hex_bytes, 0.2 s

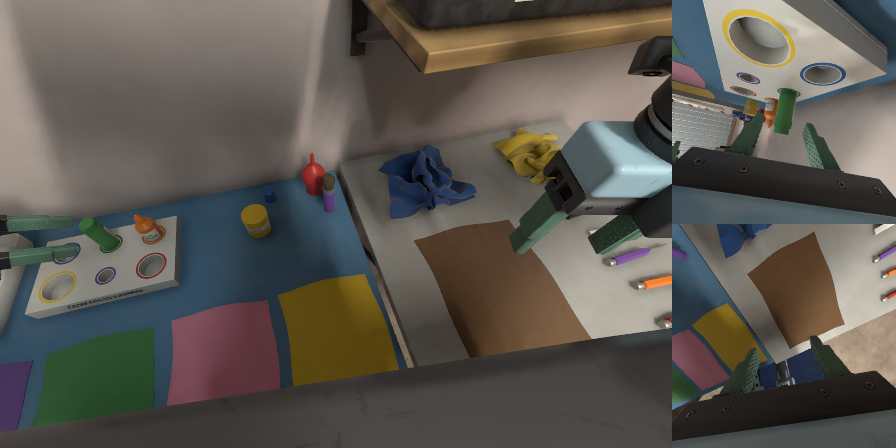R 222 245 147, 0 100 1, 100 0 -1, 70. L -445 410 253, 70 53 47, -55 -1 84, 55. Base. Head -8 56. Camera 477, 0 83 56, 100 0 0

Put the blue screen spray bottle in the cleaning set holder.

8008008008008008005C478979D6C78668D783D6D9800800800800800
